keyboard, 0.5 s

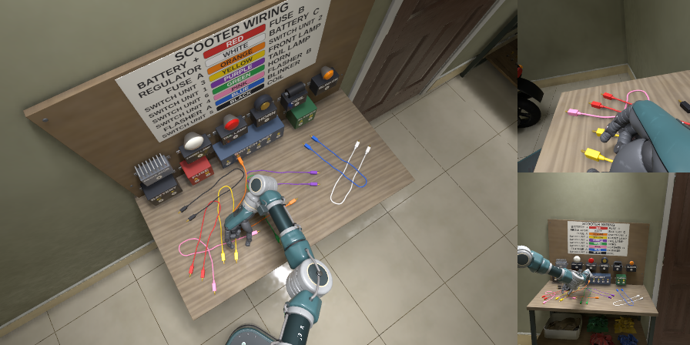R -69 1069 129, 11 69 -71, -99 -2 -17, 22, tips 15 21 125, 15 73 126, 7 43 74, -10 40 66, -21 39 59. Base. Camera 1127, 0 94 34, 100 0 0

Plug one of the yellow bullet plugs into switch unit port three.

> a14 f39 s24 i2 q1 x11 thumb 1 8 0 index 0 -9 0
